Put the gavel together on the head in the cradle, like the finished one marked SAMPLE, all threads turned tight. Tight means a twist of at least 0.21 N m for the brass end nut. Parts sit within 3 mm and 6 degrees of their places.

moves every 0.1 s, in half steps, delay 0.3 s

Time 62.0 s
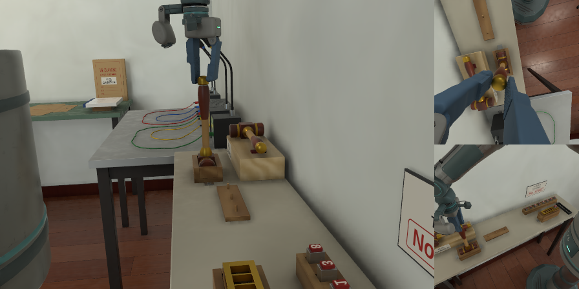C514 R487523497499600500414499551028e450407425

R513498499499626497500
R513498494498626500500
R513498491498626500500
R511498488497626499500
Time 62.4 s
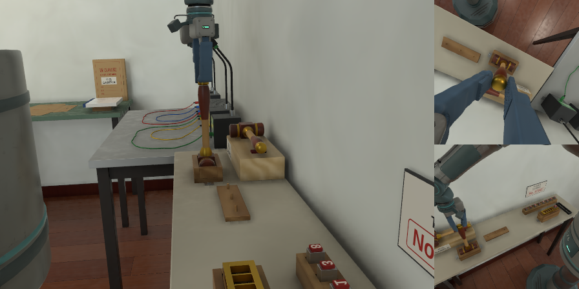C514 R490523499500600501486499599028e451409426

R508498486497626499500
R506498483497624500500
R504498483500624500500
R500498483500626500500
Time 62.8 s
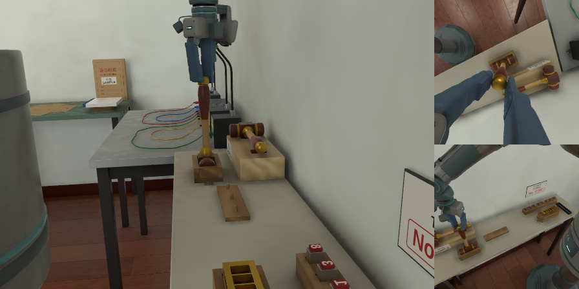C514 R493523498500600501569499573028e452409425

R498498486500600500500
R497498492498552500500
R497498497
hold
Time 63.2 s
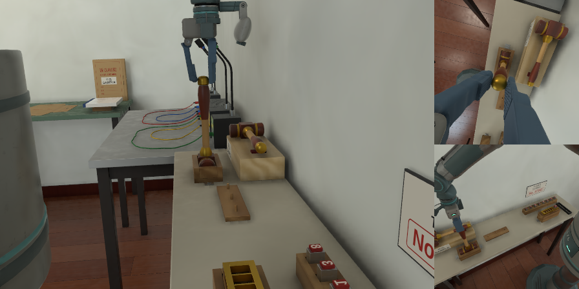C514 R494523495500600501600500492028e453408424

hold
R499498496500498500510
R499498496500500500508
hold
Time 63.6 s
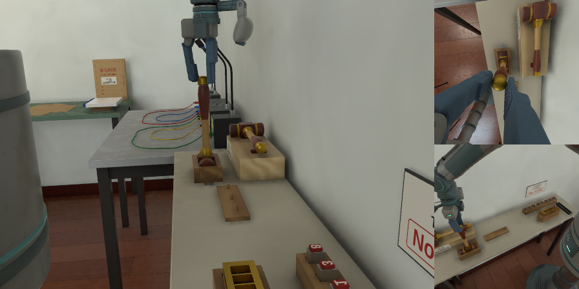C514 R494523495500600500595500469028e453408424

hold
R501498502501472502500
R503498509501424502500
R504498514502388501500
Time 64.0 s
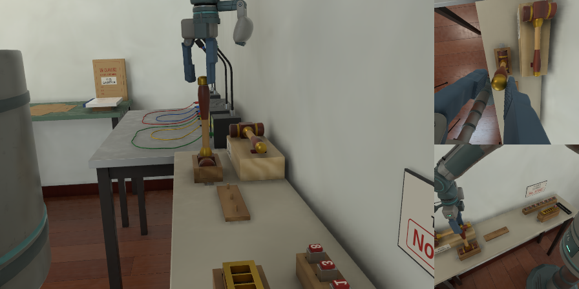C514 R494523494500600500595500469036e453408424

R497498514502376500500
R492496513502376500500
R487496512500374500500
R486496510500374500500
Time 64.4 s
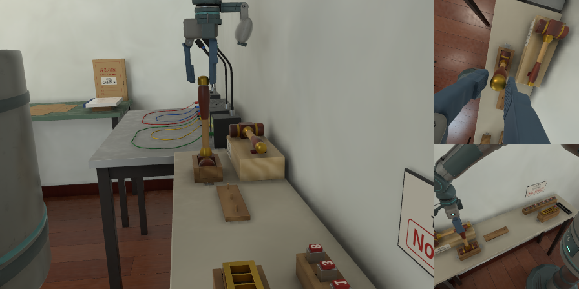C514 R495523496499600500599501514036e453410424

R483498505500374500500
R482498501503376501500
R480498498503376501500
R481498494500374500500
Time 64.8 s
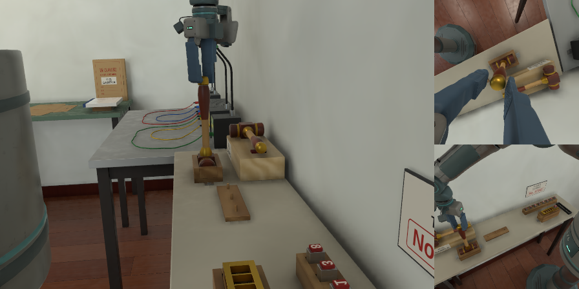C514 R493523499500600500551500586036e452411426

R483496492500374500500
R483496487500376500500
R487496484502376501500
R492498480499374501500
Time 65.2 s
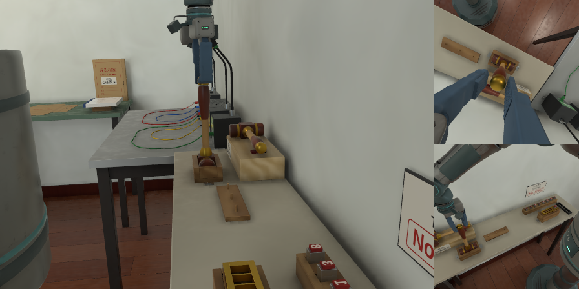C514 R489523499500600500464500593036e450409426

R496498479498374501500
R499498479500374500500
R502496480500376500500
R505496480500376500500
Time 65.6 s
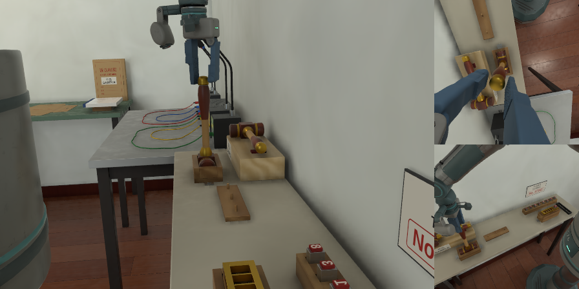C514 R487523497500600500405500531036e449406425

R510498485500374500500
R513498487500374500500
R516496490500374500500
R516496492500374500500
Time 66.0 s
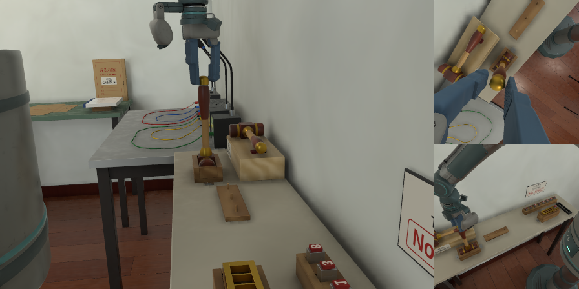C514 R487523493500600500417500445036e449404423

R516498497500376500500
R514498501500376500500
R513498506500374500500
R508498507500400500500
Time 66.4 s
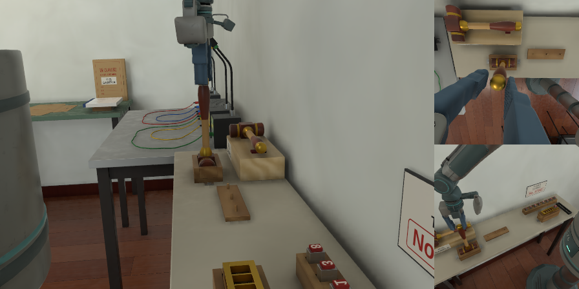C514 R490523491500600500492500400036e451404422

R502498504500450500500
R500496500501486499500
hold
hold
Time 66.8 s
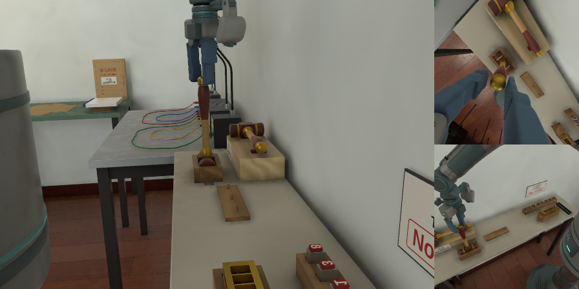C514 R493523493499600500568500427036e453406423

R499496499500502500485
hold
hold
hold
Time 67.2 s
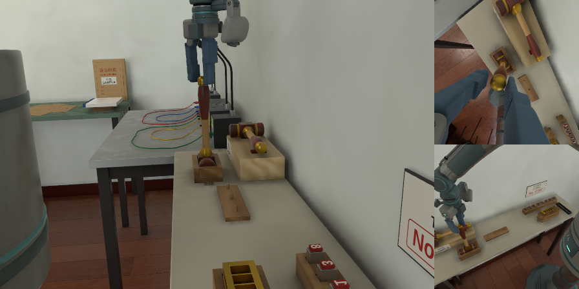C514 R493523493500600500573500431036e453406423

R497498497
hold
R496498496500526500492
R492496494500574500500
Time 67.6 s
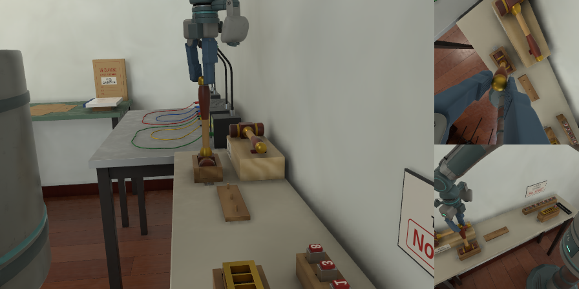C514 R493523493500600500572500431028e453406423

R485496492500610500500
R484496495500624500500
R484496496502626501500
R484496500502626500500
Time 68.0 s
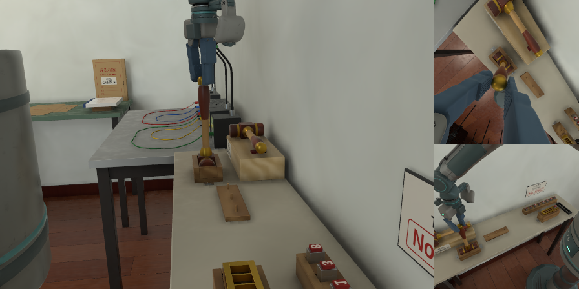C514 R493523492500600500555500416028e452406423

R484496503502624500500
R487496506502624499500
R489496509502626499500
R491496511501626499500
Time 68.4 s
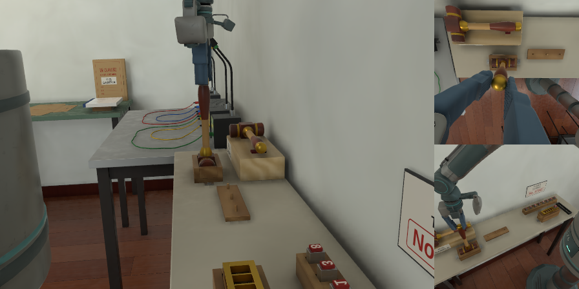C514 R490523492500600500469500405028e451404423

R496496514501626498500
R499496515501626498500
R502496512502626498500
R505496510502626498500
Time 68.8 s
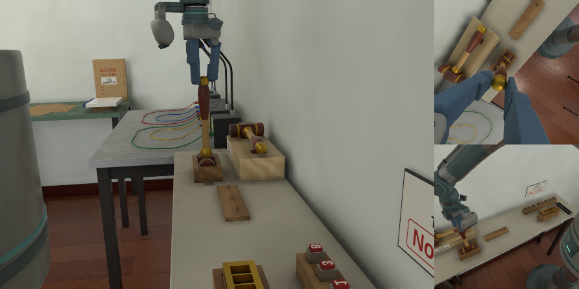C514 R487523494500600500407500464028e450405424

R509496508501624497500
R511496507499624498500
R513496505499626499500
R513496502499626497500
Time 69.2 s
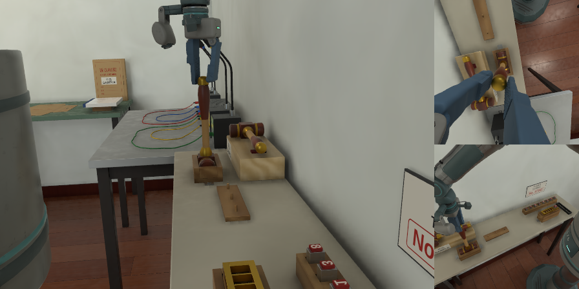C514 R488523497499600500414499551028e450407425

R514496497499626497500
R513496494498624498500
R513496491498624500500
R511496488498626501500
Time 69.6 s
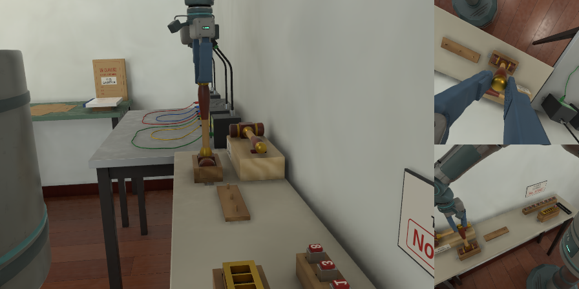C514 R490523499499600501486499599028e451409426

R510498485498626501500
R506498483497626500500
R502498482497626501500
R498498482499626502500
